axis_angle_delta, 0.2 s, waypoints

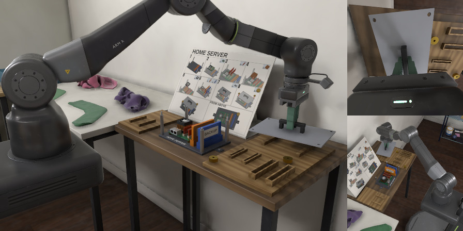R 724 -289 91, 1 1 -100, -97 -23 -1, 13. Base. Camera -114 -820 446, 56 76 -32, 80 -60 -2

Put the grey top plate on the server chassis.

position: -3.6 1.7 3.0; rotation: 0.19 0.31 -0.93 0.9; gripper: 0.0
base: 0.0 0.0 0.0
